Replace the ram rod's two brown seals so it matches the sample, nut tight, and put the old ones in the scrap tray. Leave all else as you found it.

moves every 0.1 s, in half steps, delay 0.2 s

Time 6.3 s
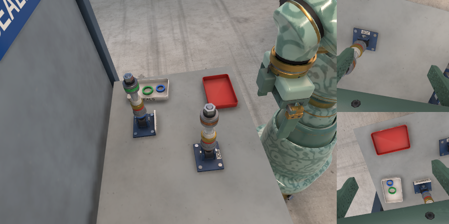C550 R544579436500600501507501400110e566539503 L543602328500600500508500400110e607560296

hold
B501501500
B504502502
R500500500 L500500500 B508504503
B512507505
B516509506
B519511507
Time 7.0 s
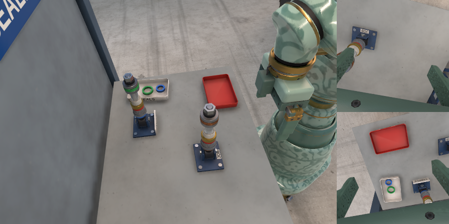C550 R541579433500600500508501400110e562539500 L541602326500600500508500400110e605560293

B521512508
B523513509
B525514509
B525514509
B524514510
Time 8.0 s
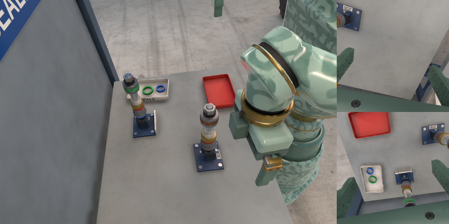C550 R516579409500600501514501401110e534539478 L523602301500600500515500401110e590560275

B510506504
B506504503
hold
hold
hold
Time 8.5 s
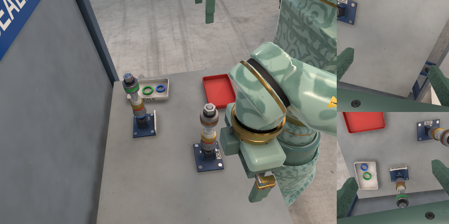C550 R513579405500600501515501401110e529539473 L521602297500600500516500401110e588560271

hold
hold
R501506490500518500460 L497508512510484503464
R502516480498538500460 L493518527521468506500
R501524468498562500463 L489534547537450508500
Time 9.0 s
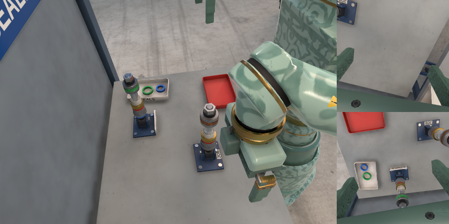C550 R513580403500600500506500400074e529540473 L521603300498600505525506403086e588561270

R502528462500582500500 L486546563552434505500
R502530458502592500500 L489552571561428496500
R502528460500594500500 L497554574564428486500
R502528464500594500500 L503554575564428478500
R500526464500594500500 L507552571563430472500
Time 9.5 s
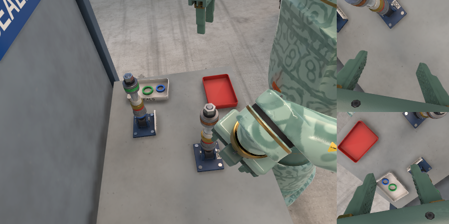C550 R513588393500600501432500427052e525544464 L518617317484586548576542450074e594571266

R500526464500594500500e486526464 L511550565562432468500
R502526464500594500500e486530464 L516548564562434466500
R502526464500594500500e488528463 L518546562564436464500
R502528464502594500500 L516542558562438464500
R502528462500594500500 L508528545551452471500
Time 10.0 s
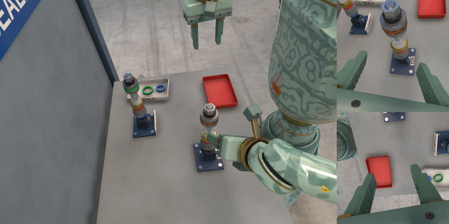C550 R513595384500600501400500499052e521551454 L521629334469559575595525520074e603582264

R500528462500594500500 L503514530536470480500
R498526464500594500500 L500506516519486490500
R500528464500594500500
R500528464500594500500e496534463 L502498502
R500530462500594500500e496538463
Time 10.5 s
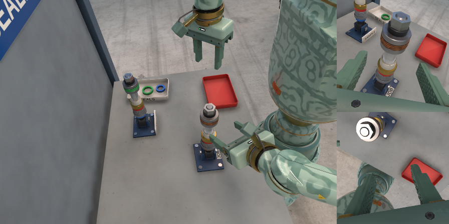C550 R513603373501600501437500578052e520559444 L521634341457542580588500548074e605586264

R500530462500592500500e500536462
R500530464502594502500e502538462
R500532464502594502500e504538462
R499534466500592500500e505532468
R499536470500594500500e505538468
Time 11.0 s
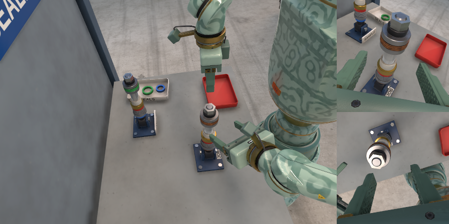C550 R513613361501600500530500595052e520569433 L521634341457543580588500547074e605586263

R499538474500590502500e505538472
R500532482500570502500e504530484
R499522492500546500500e501522492
R500512498500524500500
R502504500500508500500
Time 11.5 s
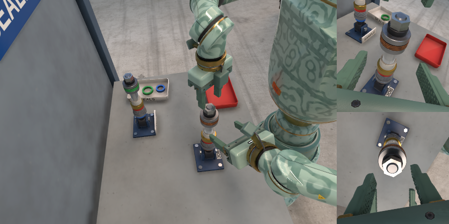C550 R513621356500600500581500559052e521578427 L521634341457542580588500547074e605586264

hold
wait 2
R500498502
L502498502
hold
hold
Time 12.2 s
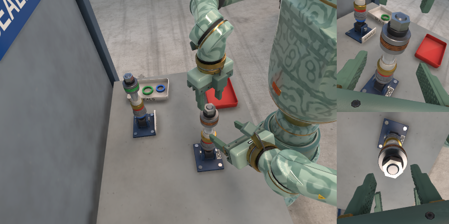C550 R513621356500600500583500556052e521578427 L521633341457542580588500547074e605586264

hold
R502512500
R502526500
R500534500
R500534500
R500522500
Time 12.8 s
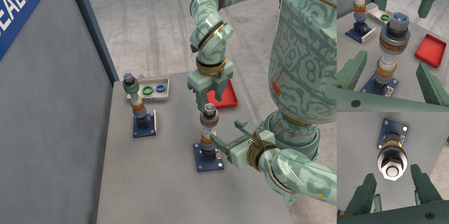C550 R513625356500600500583500556052e521581428 L521633341457542580588500547074e605586264

R500508500500500500460
R500502500500500500460
R502500502500500500460
R500500500500500500490
R500500500500492500490
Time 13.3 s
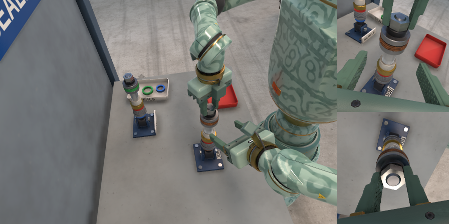C550 R513629356500600500583500556029e521583428 L521633341457542580588500547074e605586264

R500500500500450502490
R500500500500406502500
R500500500498388502500
R500500500498386502500
R500500500498384502500e500488502
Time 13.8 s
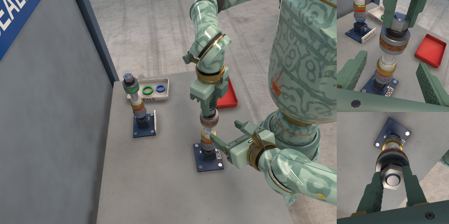C550 R513629356500600500537499593029e521580428 L521633341457542580588500547074e605586264

R500500500498382502500
R500498500496382500500
R500498500496386500500
R500498500496384500500
R500498500496382500500
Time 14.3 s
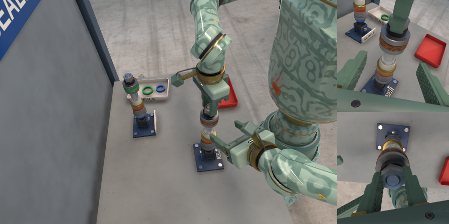C550 R513629356500600501442499581029e522575428 L521633341457542580588500547074e605586264

R500498500496384500500
R500498500496384500500
R500498500496384500500e499494506
R500498500496382500500
R500498500496384500500
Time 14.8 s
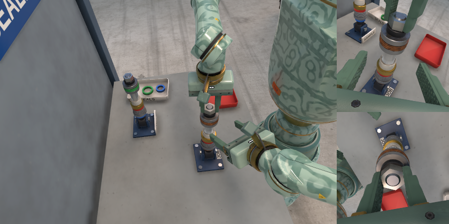C550 R513629356500600501401500484029e522571428 L521633341457542580588500547074e605586264

R500498500498384500500
R500498500498384500500
R500498500498384500500
R500498500498384500500
R500498500496390500500
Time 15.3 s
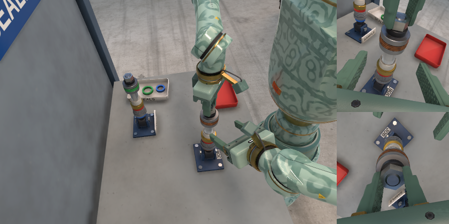C550 R513629356500600501481501402029e523568427 L521633341457542580588500547074e605586264

R500498500498434500500
R500500500498478500500e496510504
hold
hold
R500500500498500500517
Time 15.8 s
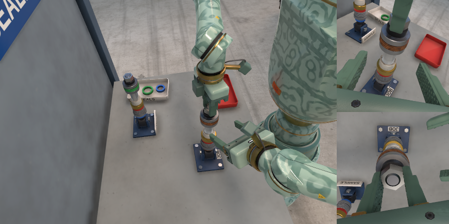C550 R513629356500600501533501406029e523567427 L521633341457542580588500547074e605586264

hold
hold
hold
R502498500500508500500
R502498500500548500500
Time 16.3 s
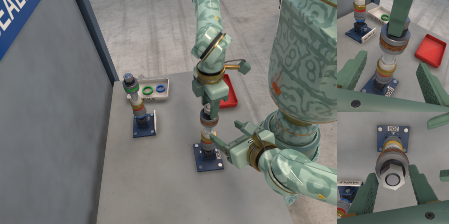C550 R513629356500600500533500406046e523568428 L521633341457542580588500547074e605586264

R500498500500592500500
R500500500500610498500
R502500500500614498500
R502500500500614500500
R500498500502614500500
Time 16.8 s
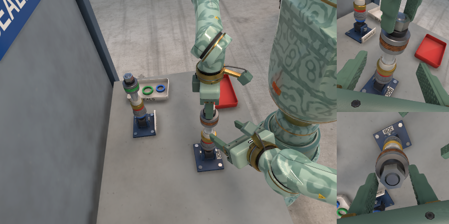C550 R513629356500600500466500406046e523569428 L521633341457542580588500547074e605586264

R500498502502614500500
R502500500500614500500e496516504
R502500500500614500500
R500500502502614500500
R502500502502614500500
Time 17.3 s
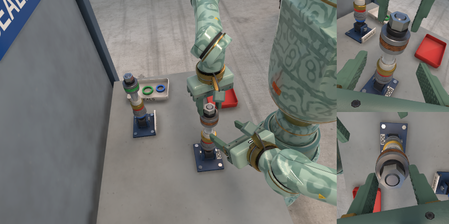C550 R513629356500600500401500487046e522572428 L521633341457542580588500547074e605586264

R502498500500612500500
R500498500500614500500e496522500
R500500502500614498500
R500500500502614498500
R500498500502614500500
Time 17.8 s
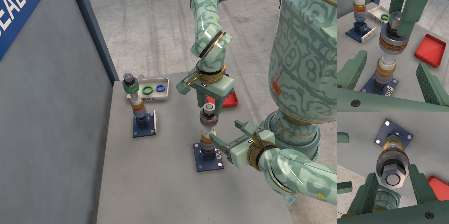C550 R513629356500600500443500582046e521577428 L521633341457543580588500547074e605586264

R502500500502614500500
R502500502502614500500
R502500502502614500500
R502498500500614500500e500526500
R502500500500614500500
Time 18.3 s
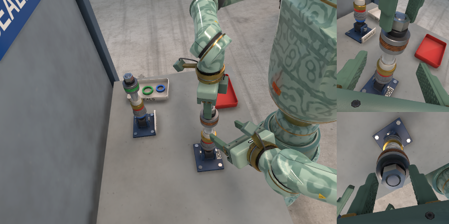C550 R513629356500600500556500583046e521580428 L521633341457542580588500547074e605586264

R500500500502614500500
R500500500502612498500
R500500500500604498460
R500500502500564500460
R502500502500524500460
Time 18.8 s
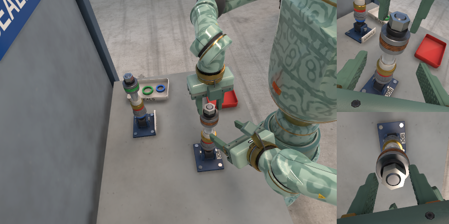C550 R513629356500600500600500501046e521586427 L521633341457542580588500547074e605586264

R500498502500504500490
R500498502500490500490
R500498502500450500490
R500498502500408502500
R500498502498390502500e496484500
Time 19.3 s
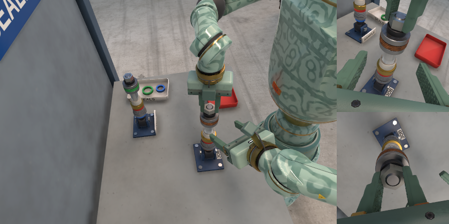C550 R513629356500600500599500489029e521586427 L521633341457542580588500547074e605586264

R500498502498384502500
R500498500498386502500
R500498500498386502500
R500498500498386502500
R500498500498386502500
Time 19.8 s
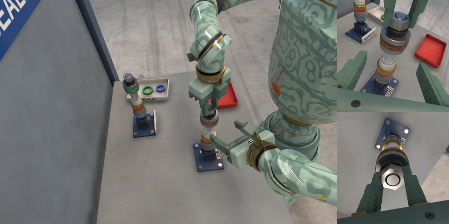C550 R513629356500600501559499580029e521580427 L521633341457542580588500547074e605586264

R500498500498386500500
R500498500496386500500
R500498500496386500500e499492506
R500498500496386500500
R500498500496388500500
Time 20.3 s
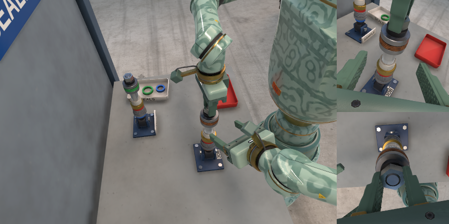C550 R513629356500600501455499589029e522575428 L521633341457542580588500547074e605586264

R500498500496386500500
R500498500496386500500
R500498500496386500500
R500498500498386500500
R500498500498386500500
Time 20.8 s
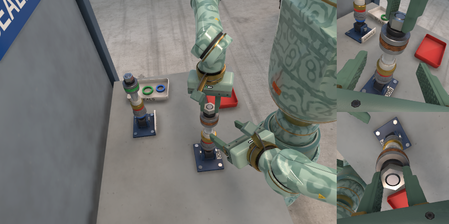C550 R513629356500600501400500491029e522571428 L521633341457542580588500547074e605586264

R500498500498386500500e500496502
R500498500498386500500
R500498500498386500500
R500498500498386498500
R502498500498386498500
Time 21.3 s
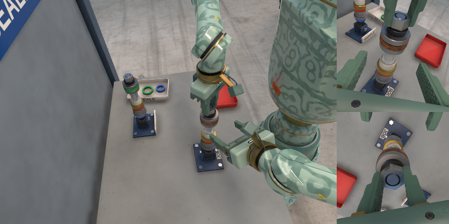C550 R513629356499600501452501412029e523568427 L521633341457542580588500547074e605586264

R502498500498394498500
R502498500498434498500
hold
hold
R502498500498500498500
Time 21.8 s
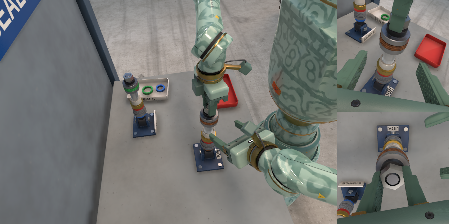C550 R513629356499600501533501406029e523566427 L521633341457542580588500547074e605586264

R502498500498500498517
hold
hold
R500500500
R500500500500508500500
